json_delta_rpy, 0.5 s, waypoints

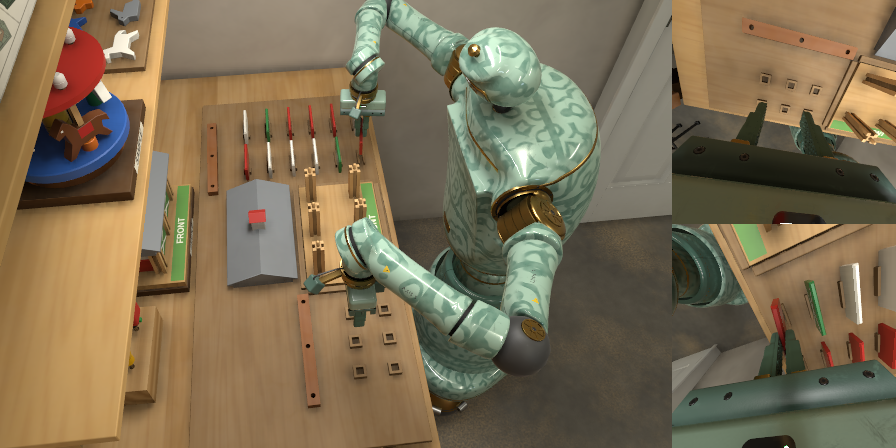R 352 -226 120, 1 0 -100, 99 -14 1, 7. L 441 338 205, 1 0 -100, -1 -100 0, 46. Base. Camera 540 874 1193, -7 -60 -80, -99 11 0

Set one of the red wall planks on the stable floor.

{"right": {"position": {"x": 9.2, "y": 41.2, "z": 84.7}, "rotation": {"roll": 0.1, "pitch": 0.6, "yaw": -21.4}, "grip": 0.00}, "left": {"position": {"x": 0.3, "y": -0.1, "z": -0.3}}}
